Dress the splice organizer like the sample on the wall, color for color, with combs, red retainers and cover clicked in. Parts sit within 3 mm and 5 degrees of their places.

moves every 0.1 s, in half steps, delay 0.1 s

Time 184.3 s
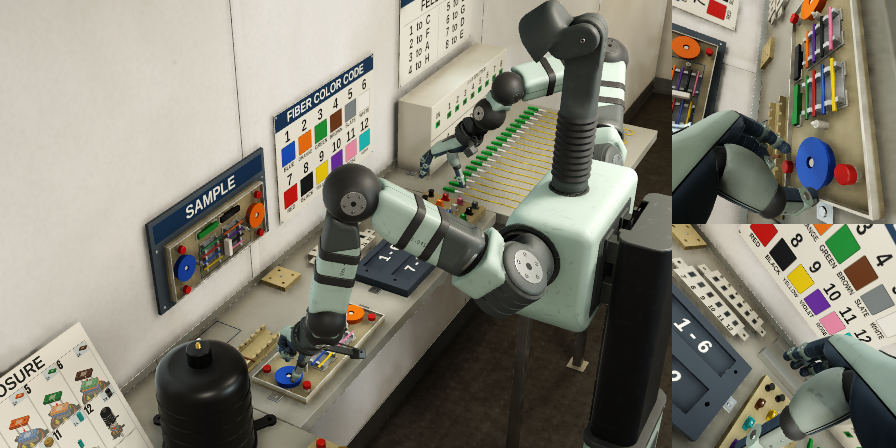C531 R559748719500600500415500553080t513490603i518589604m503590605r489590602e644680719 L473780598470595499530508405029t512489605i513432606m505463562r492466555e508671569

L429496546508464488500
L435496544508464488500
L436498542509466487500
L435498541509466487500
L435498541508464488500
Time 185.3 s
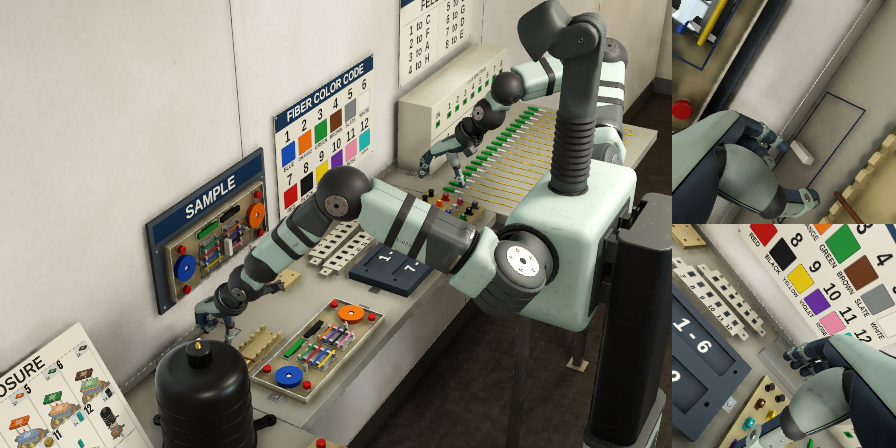C531 R559748719499600500415500553080t513490603i518589604m503590605r489590602e644680719 L435780623495600501581505442030t512489605i513432606m505463562r492466555e504685586

L471514519505488496500
L486512507503494499500
L496508499
hold
hold
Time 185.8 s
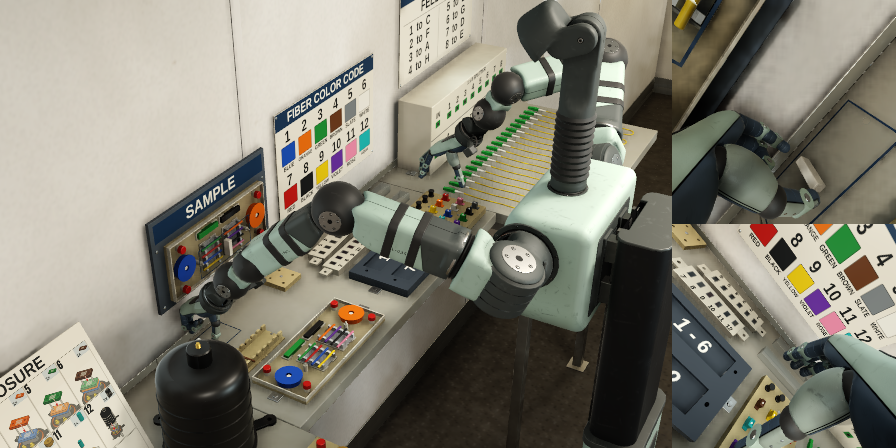C531 R559748719499600500415500553080t513490603i518589604m503590605r489590602e644680719 L431783626497600503585504447030t512489605i513432606m505463562r492466555e503691588

hold
L501508498
L501518498500498500500
L501522498
L501516498500500500500
L503512499
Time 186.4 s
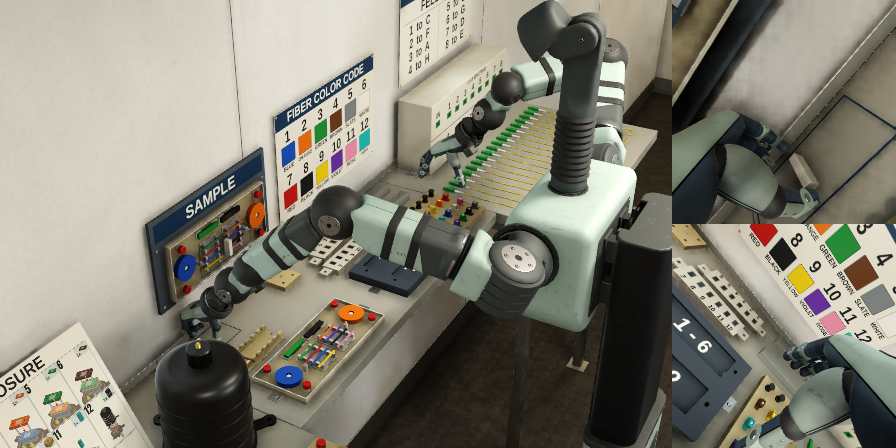C531 R559748719499600500415500553080t513490603i518589604m503590605r489590602e644680719 L431787626497600502585504448030t512489605i513432606m505463562r492466555e502694588

L503506499
L501502498
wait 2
Lt500497500i500501500
Lt500494500i500505500
hold
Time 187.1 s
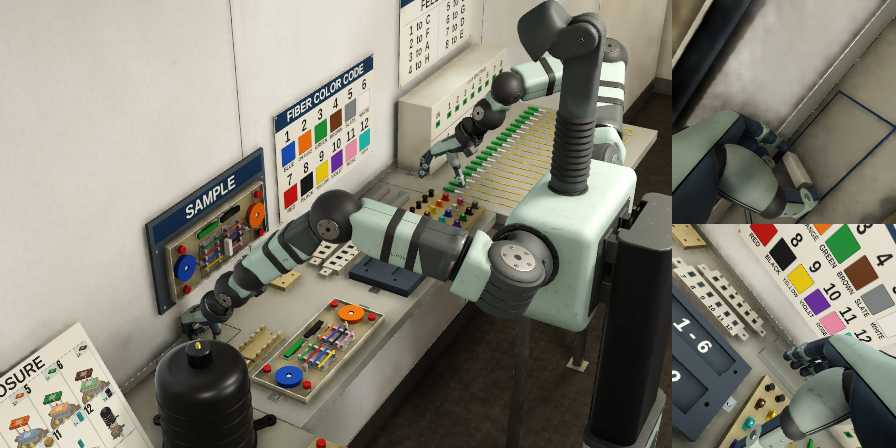C531 R559748719499600500415500553080t513490603i518589604m503590605r489590602e644680719 L431788626497600502585504448028t513488605i513433606m505463562r492466555e502695589

Lt500495500i500505500
Lt500495500
Li500501500
Lt500495500
Lt500495500
Lt500494499
Lt500494499i500508499
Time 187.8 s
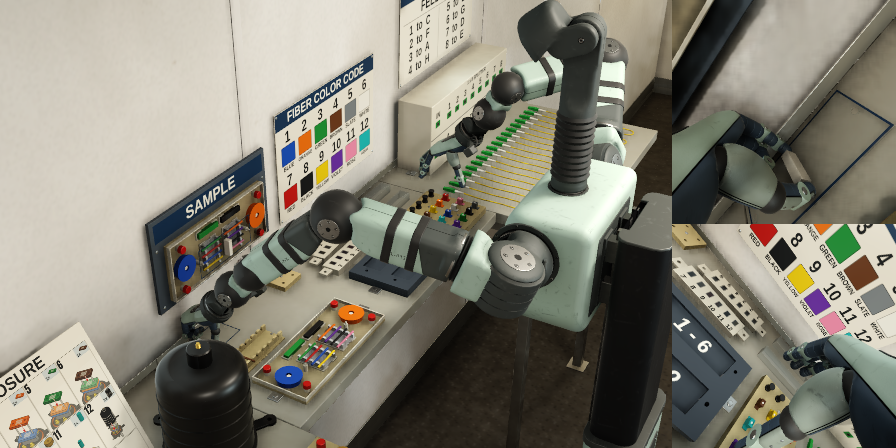C531 R559748719499600500415500553080t513490603i518589604m503590605r489590602e644680719 L431788626497600502585504448020t513482605i513436606m505463562r492466555e502695589

Lt501489497i501516497m500500498r500500498
Lt501484496i502522495m500500497
Lt501483495i502520495r500500497
L502496497t502482495m500500497
L504490498i503519495r500500498
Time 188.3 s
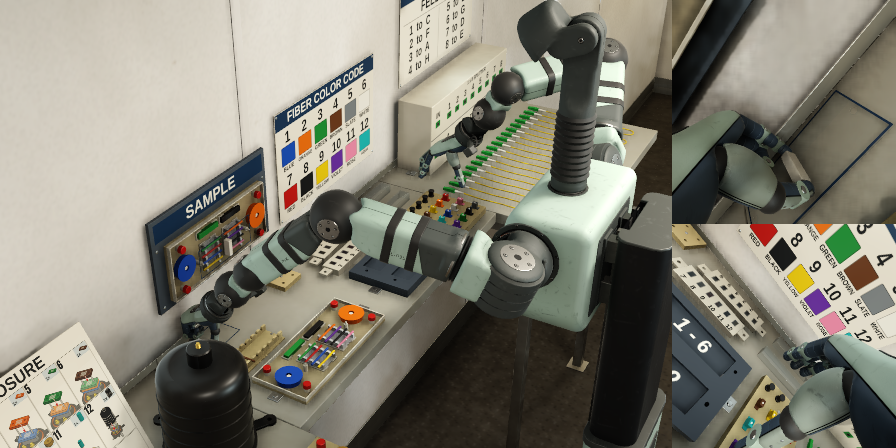C531 R559748719500600500415500553080t513490603i518589604m503590605r489590602e644680719 L431788626497600502585504448018t512481604i512438606m505463559r492466552e502695589

L507476497t501482495m500500497r500500498
L514462497
L544458495m500500498r500500498
L575462492m500500498r500500498
L592474491
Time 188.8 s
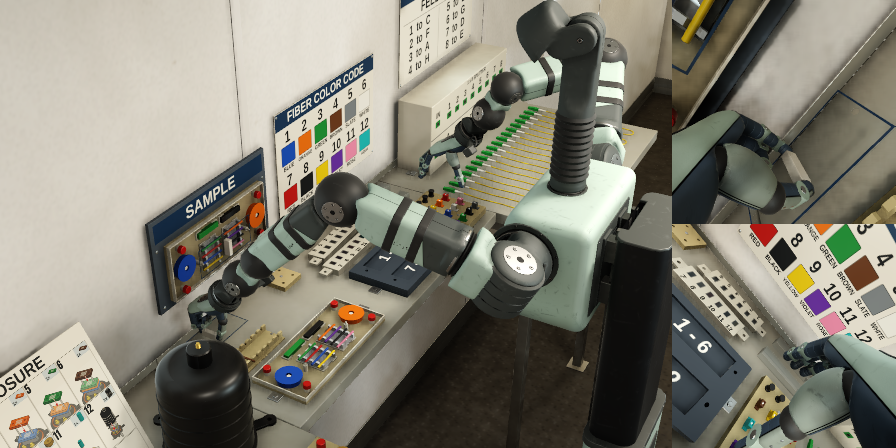C531 R559748719500600500415500553080t513490603i518589604m503590605r489590602e644680719 L440780626497600503585504448018t512481604i513438606m505463555r492466550e506682588

L598488490500498500500m500500498r500499498
L598498490
L596500489
L596500489
L598500490t502482495m500499499r500499499
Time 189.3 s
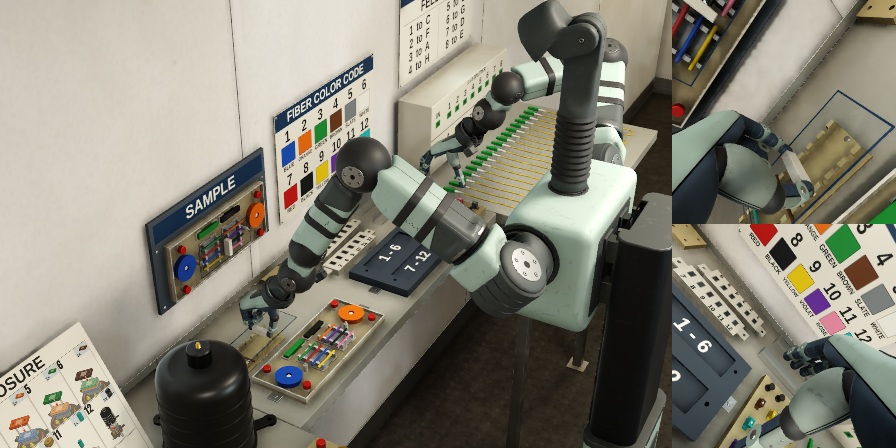C531 R559748719500600500415500553080t513490603i518589604m503590605r489590602e644680719 L466779623496600503586505448018t512481604i513438606m505463554r492465548e514669590

L598500490
L595500491
L583500490500498500500
L569500493
L547504495
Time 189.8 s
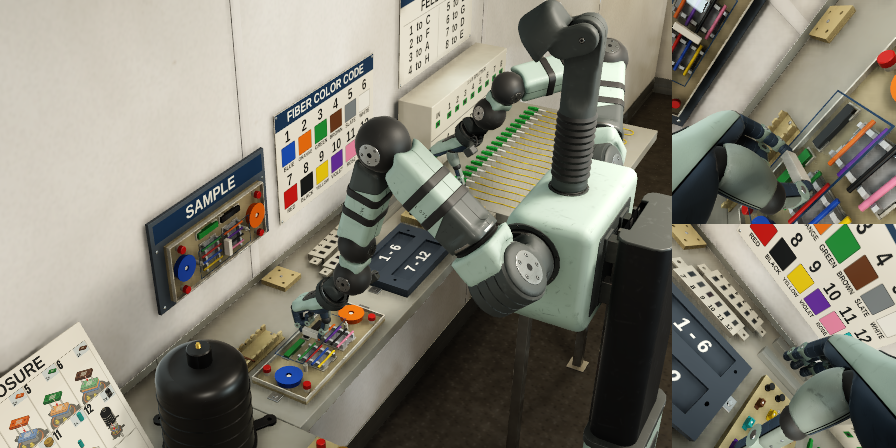C531 R559748719499600500415500553080t513490603i518589604m503590605r489590602e644680719 L490779622496600503586505449019t512481604i513438606m505462553r492464547e522664595

L528508494
L512508496
L504504498
L501502498
hold
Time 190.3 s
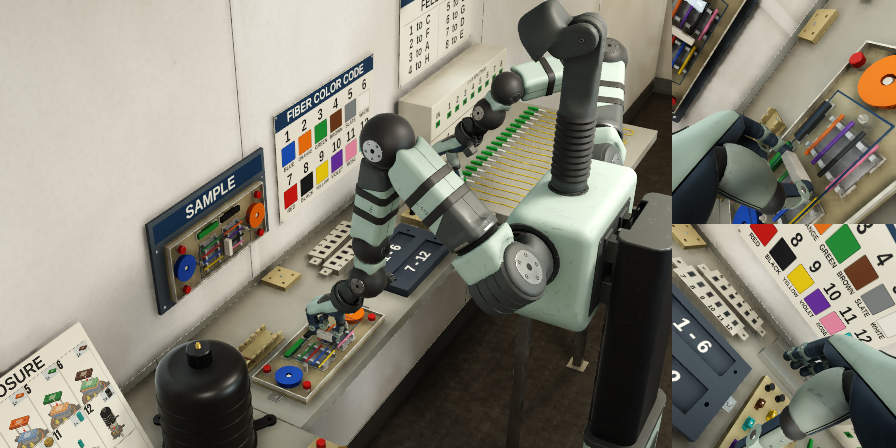C531 R559748719500600500415500553080t513490603i518589604m503590605r489590602e644680719 L493781621497600503586504449019t512481604i513438606m505462553r492464547e523665597

hold
hold
L501502496500502500500
L502506497500504500500
L502508497
L502508497
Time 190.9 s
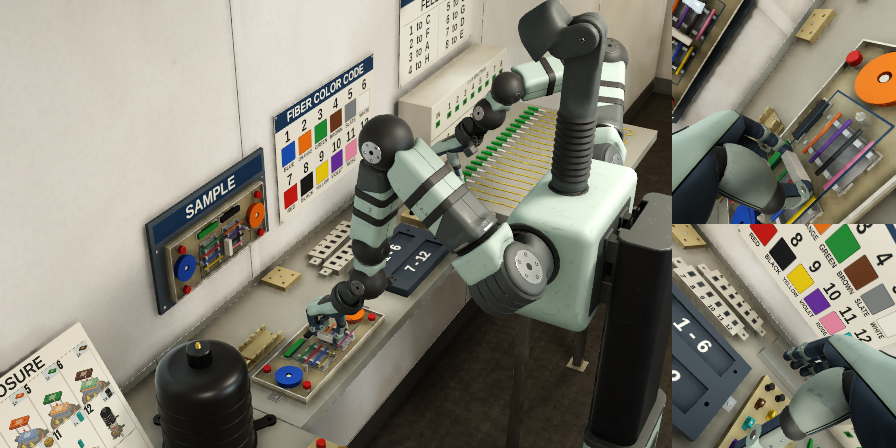C531 R559748719499600500415500553080t513490603i518589604m503590605r489590602e644680719 L493782621497600503585504448019t512481604i513438606m505462553r492464547e522666597

hold
L501502498
L501502498
hold
hold
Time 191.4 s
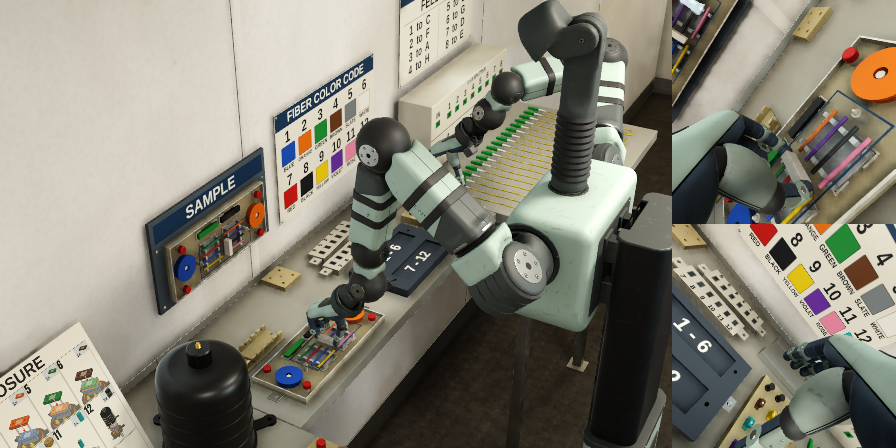C531 R559748719499600500415500553080t513490603i518589604m503590605r489590602e644680719 L493783621497600503585504448019t512481604i513438606m505462553r492464547e521667598

Lt501491498i501510498
Lt500501500i500501500
Li500499500
hold
Lt500501500i500499500
Li500499500
Lt500506500i500495500
Lt501508500m500501504r500501504
Lt501509500i500497500m500500505
Lt501508500m500500505r500500505
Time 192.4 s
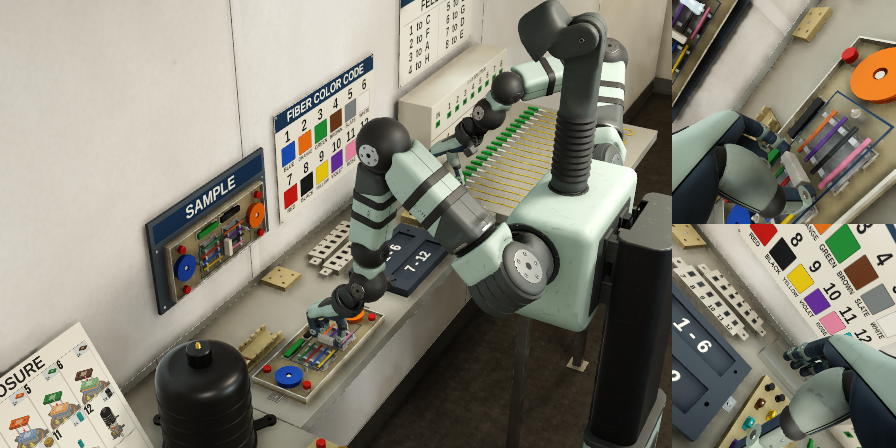C531 R559748719499600500415500553080t513490603i518589604m503590605r489590602e644680719 L493783621497600503585504448028t512488604i513432606m505463556r492465550e521667598

L501498496m500500505r500501505
L501496496t500502500m500501504
L499490497t500498500m500501504r500501503
L501482498t500497500
L502478497t500497500
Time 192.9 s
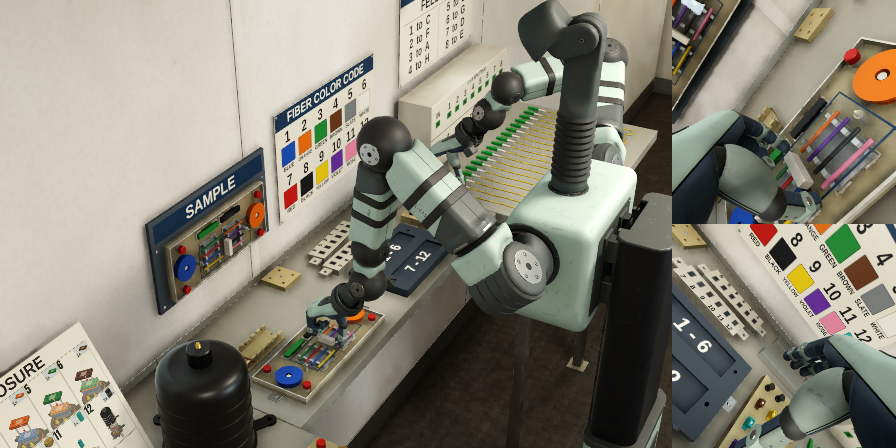C531 R559748719500600500415500553080t513490603i518589604m503590605r489590602e644680719 L493781621497600503585504448031t513491604i513432606m505463562r492466555e522665597

L501478496
L499484497
L499490497
hold
hold
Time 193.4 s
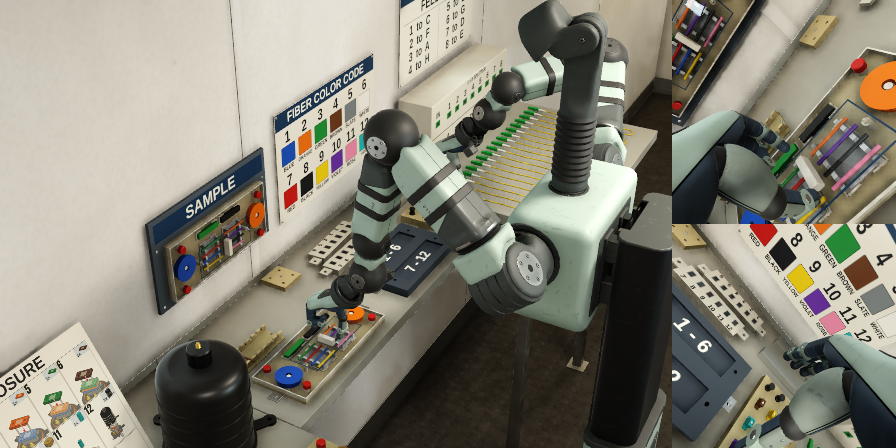C531 R559748719499600500415500553080t513490603i518589604m503590605r489590602e644680719 L493777621497600503585504448030t513490604i513432606m505463562r492466555e524662595

hold
L502498504501502498500t500497500i500503499
L502498511501504498500t500495500i500505499
L503498521500506500500i500505500
L505498529499510502500t500496500i500505500
L506498538502514501500t500496500i500504500
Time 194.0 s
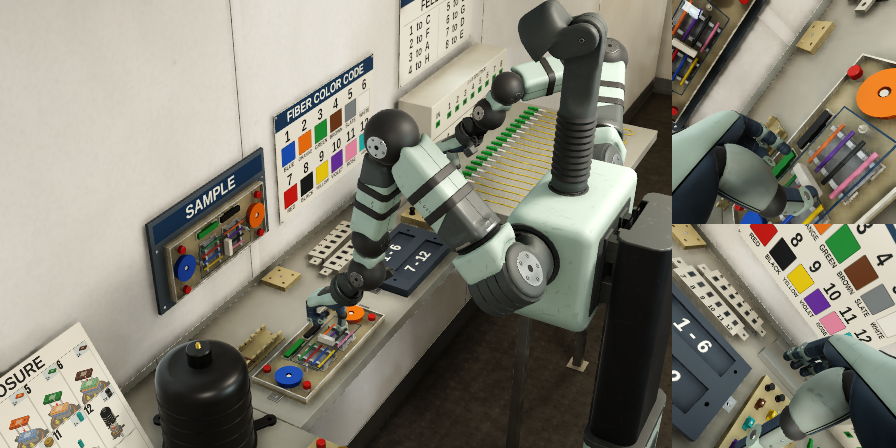C531 R559748719499600500415500553080t513490603i518589604m503590605r489590602e644680719 L494777625497600503583504445023t513486604i513436605m505463562r492466555e525662597

L506500542502516501500i500505500
L504500541502516501500t500496500i500504500
L505498539502518501500t500496500i500504500
L503498538502518501500i500505500
L503498538502516501500t500496500
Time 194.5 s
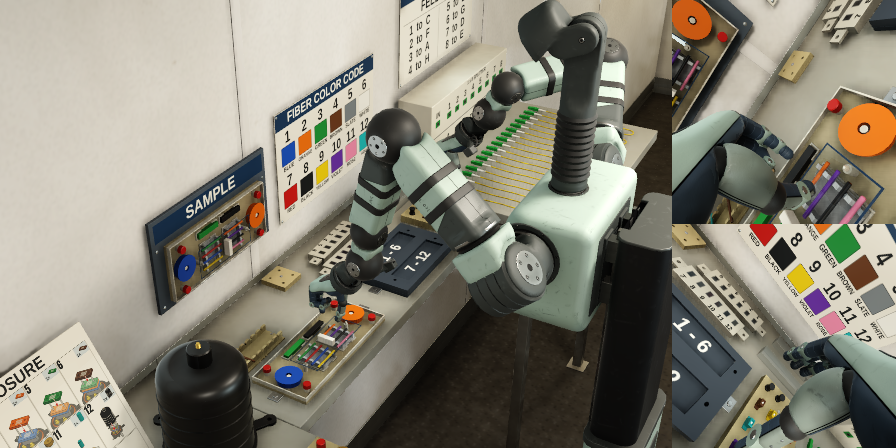C531 R559748719499600500415500553080t513490603i518589604m503590605r489590602e644680719 L495777637497600504573505432015t513481604i513442605m505463562r492466555e525664599

L505500537500516500500t499496500i500504500
L506500538500518500500t499496500i500505500
L505502539502518501500t499496500i500505500
L504504541502516501500t500496500i500505500
L503506538502514501500t500496500i500505500
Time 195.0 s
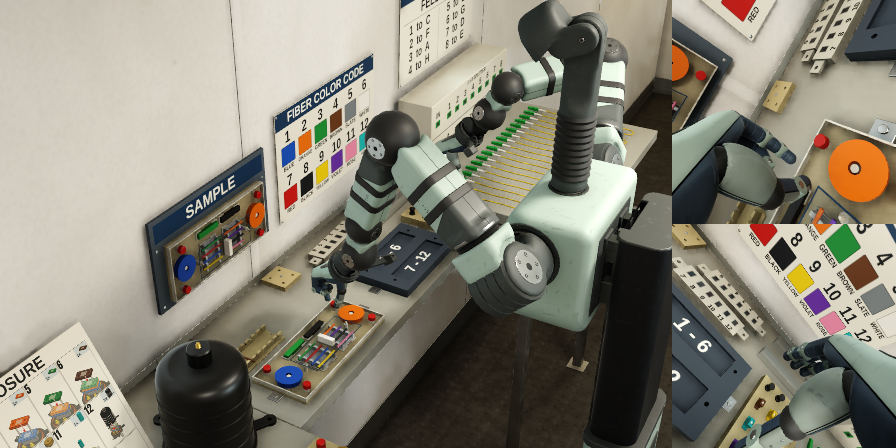C531 R559748719499600500415500553080t513490603i518589604m503590605r489590602e644680719 L496777648497600505562506422007t512475604i513449605m505463562r492466555e525666602

L504510534502512501500t500496500i501505500
L505512522502508501500t500496500i501505500
L502514511500504500500t500496500i501505499
L501510503500502500500t500496500
L501508498t500496500
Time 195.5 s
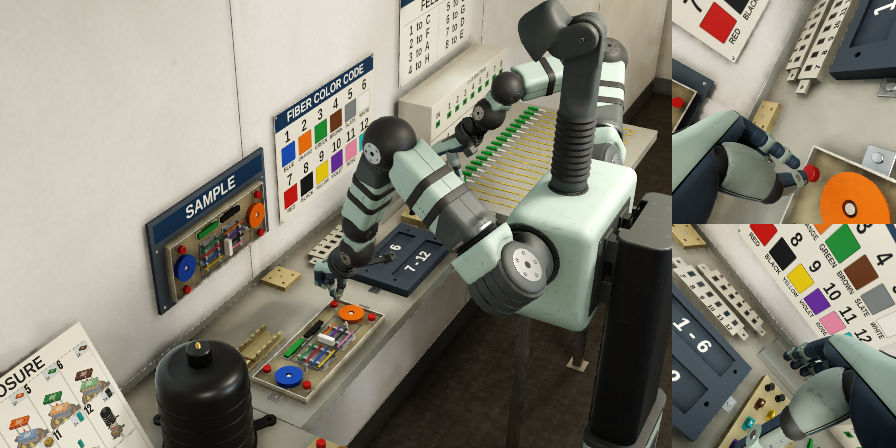C531 R559748719499600500415500553080t513490603i518589604m503590605r489590602e644680719 L497781655497600505555506417000t513470604i514456605m505463562r492466555e524670605

L501508496t500495500i500501500
L501508496t500495500
L501510496t500497499
L501514496t501494498i501505498m500500498r500500498
L503518495t501494498i501506498m500500497
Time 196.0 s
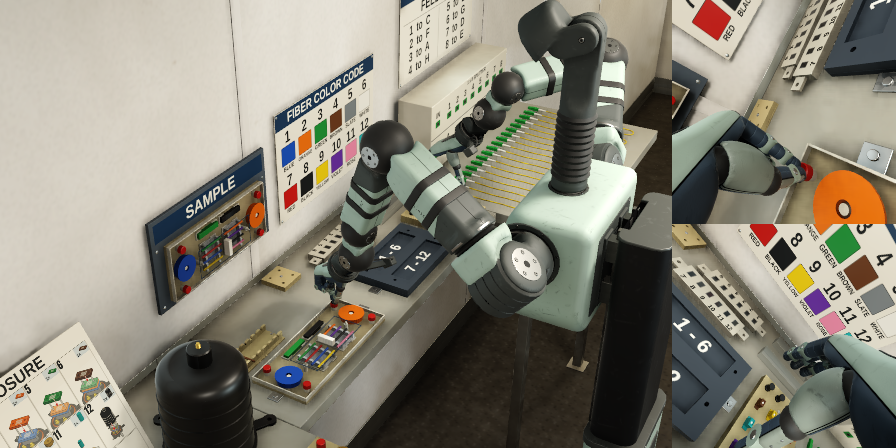C531 R559748719499600500415500553080t513490603i518589604m503590605r489590602e644680719 L497783655496600506555507417000t512467605i514456606m505463562r492466555e523672606

L503524495r500500497
L502530494m500500497
L502534494r500500498
L502534494m500500498r500499498
hold
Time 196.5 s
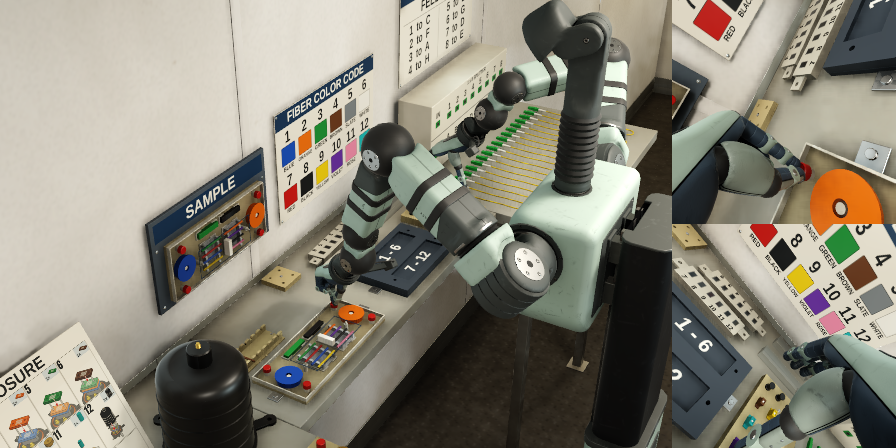C531 R560748718499600500415499553080t513490603i518589604m503590605r489590602e643679719 L497783655495600507555508417000t512466605i514455606m506463558r492466552e522673606

hold
L502530494
L501520496
L499506497
L499492497
